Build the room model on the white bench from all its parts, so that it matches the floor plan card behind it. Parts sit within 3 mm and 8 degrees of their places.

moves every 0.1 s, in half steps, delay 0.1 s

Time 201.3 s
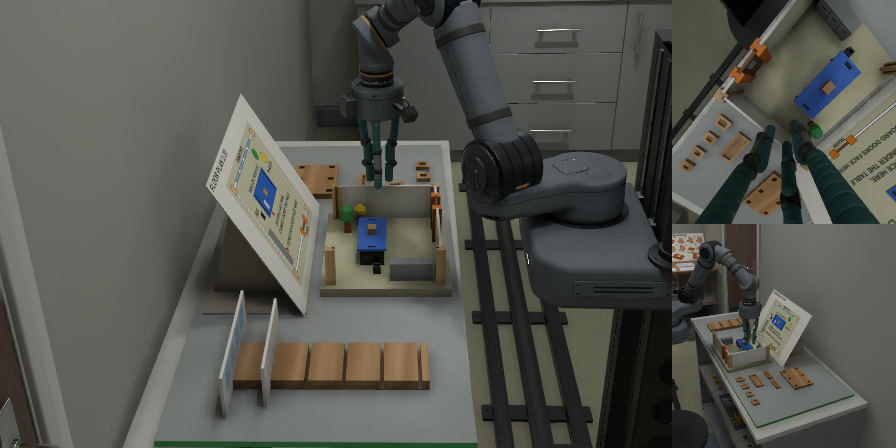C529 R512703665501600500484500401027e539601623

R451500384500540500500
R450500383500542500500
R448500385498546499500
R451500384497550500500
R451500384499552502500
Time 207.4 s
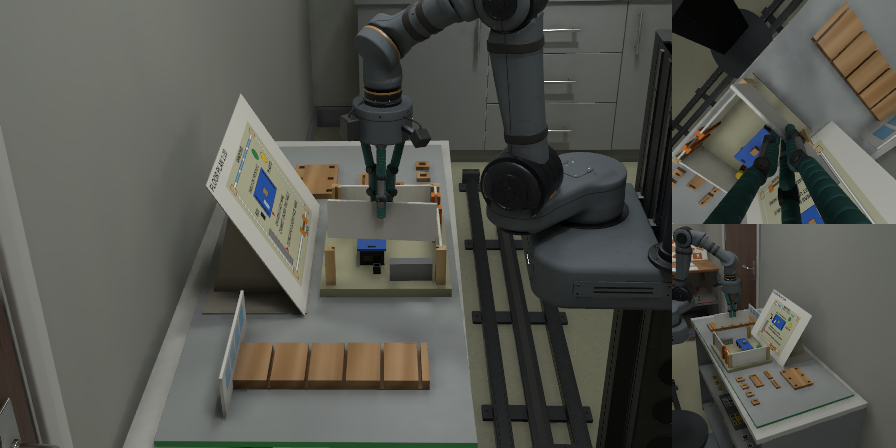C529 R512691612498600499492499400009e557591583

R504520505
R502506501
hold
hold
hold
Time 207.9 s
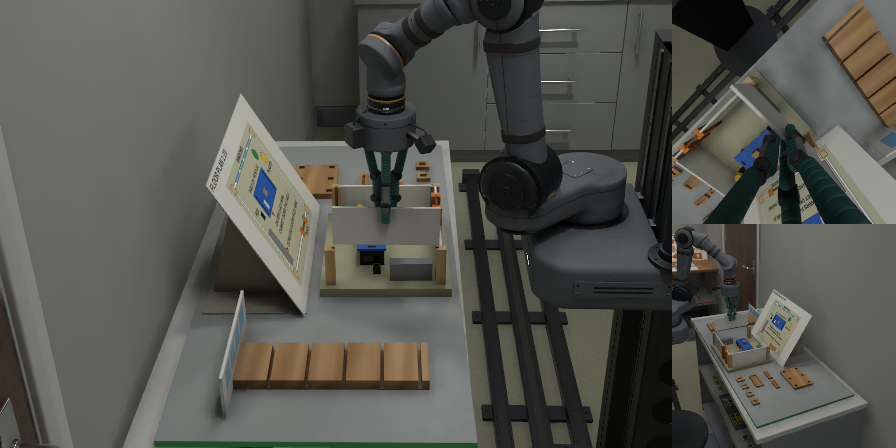C529 R513694613499600499495499400009e556591584

R499504502501500498500
R496510502502502497500
R496512502
R499510502
R500510500
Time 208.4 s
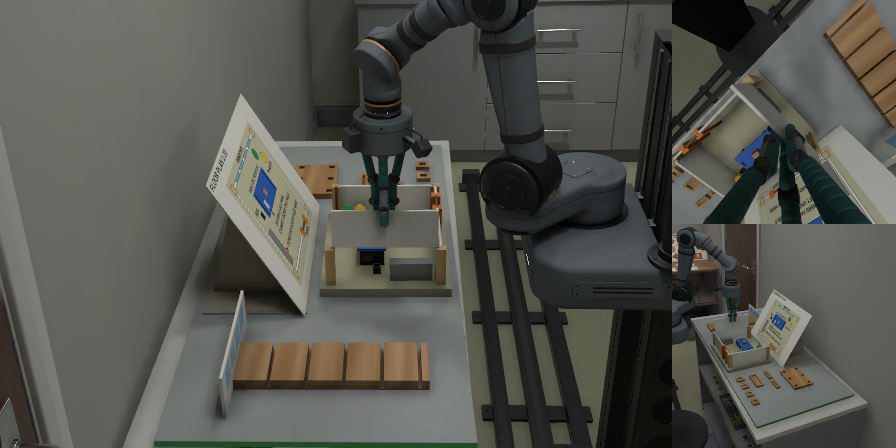C529 R513696613500600500494500400009e554591585

R500510500
R501510498
hold
R500502500
hold
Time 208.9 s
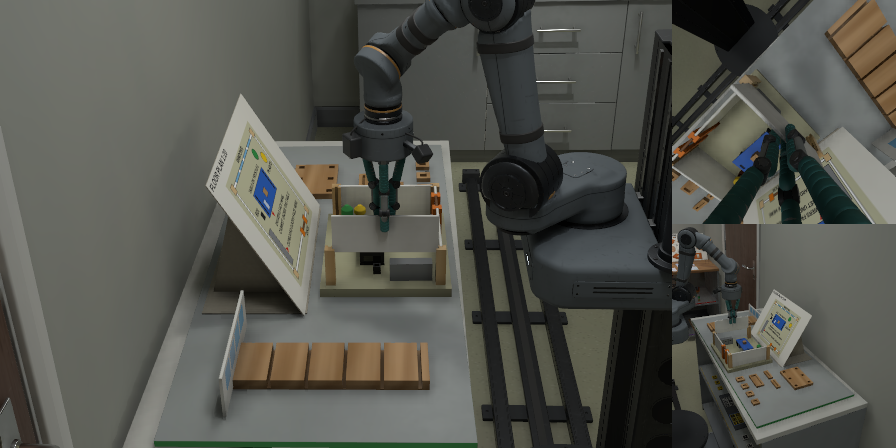C529 R513698613500600500494500400009e553591586

R500500500
R500504500
R500520500498500499500
R500538500
R500554500
R501560498
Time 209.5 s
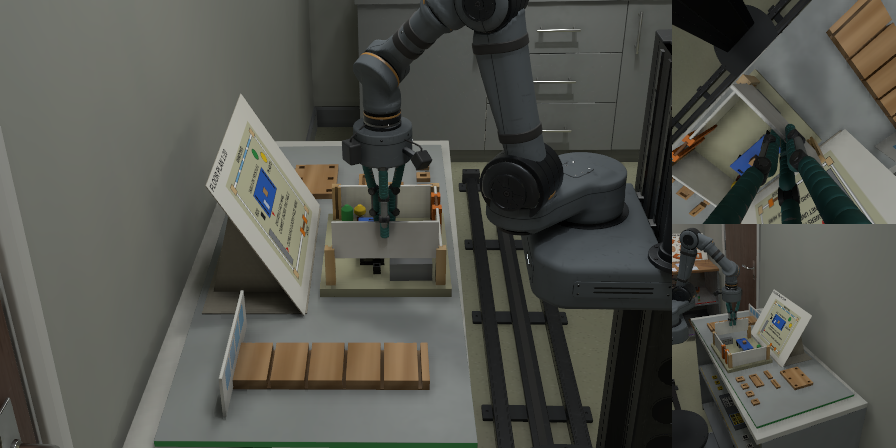C529 R513704613501600499494499400009e548593589

R500552500
R500538500
R500520500
hold
hold
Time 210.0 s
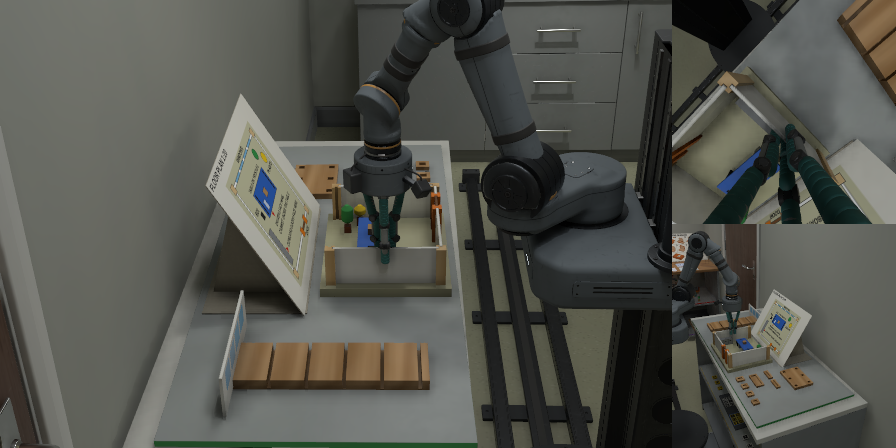C529 R513715613501600499494499400009e543595592

R500500500500498500512
hold
hold
hold
hold
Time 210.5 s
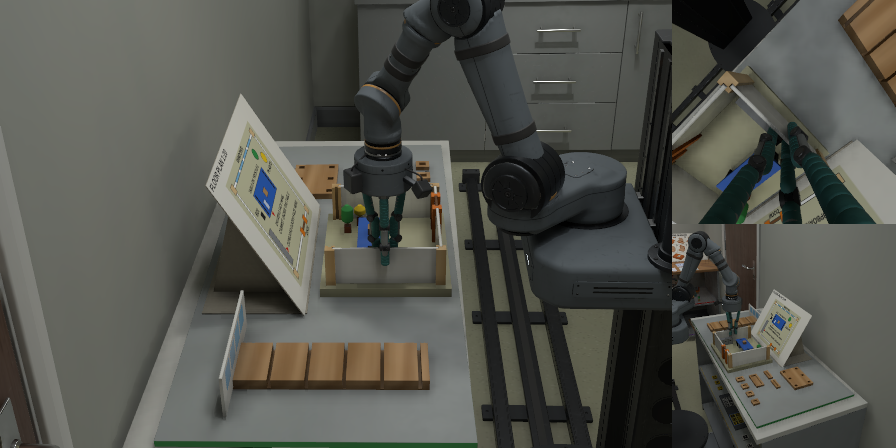C529 R513715613501600499495499400021e543595592

hold
hold
R500480500
R498460499
R497452498500504500500
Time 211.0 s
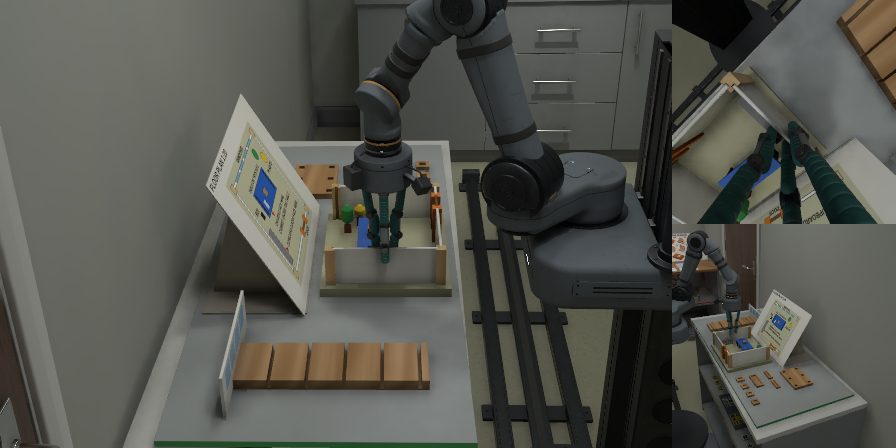C529 R513711613501600500495500400021e546594591

R492456491500506500506
R471468476500514500500
R449482455498526499500
R429492435498542499500
R414498424500556500500
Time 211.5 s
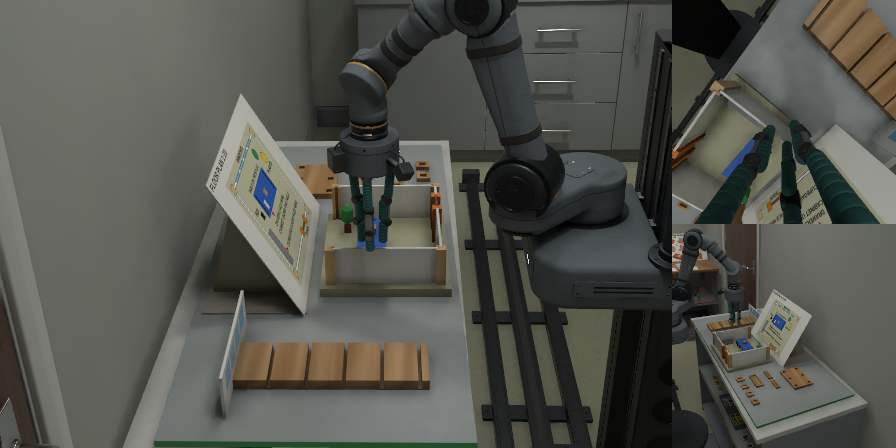C529 R502703604501600499474500403027e545594585

R409500421500566500500
R409500418499572502500e446534465
R409500421500574503500
R411500419500576503500
R409502421500574503500
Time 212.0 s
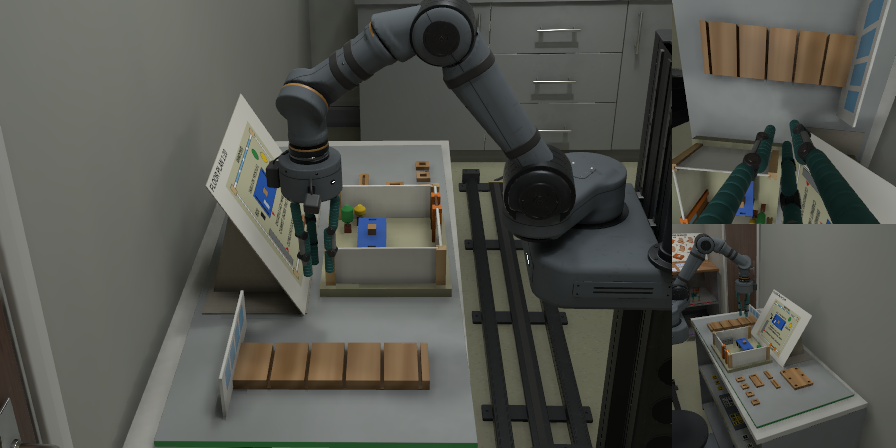C529 R480703585502600500424501435027e533601578

R407502421499574504500
R408500419499570504500
R411502422498562503500
R421508432499548502500
R436514448499534502500
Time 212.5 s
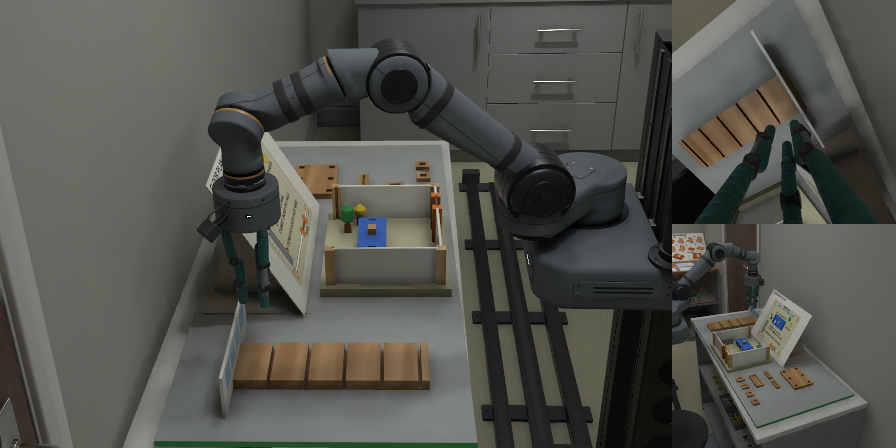C529 R454703562502600500400502496027e511618568

R461522469498520503500
R481526489498508503500
R491516498499502504500
hold
R500500500
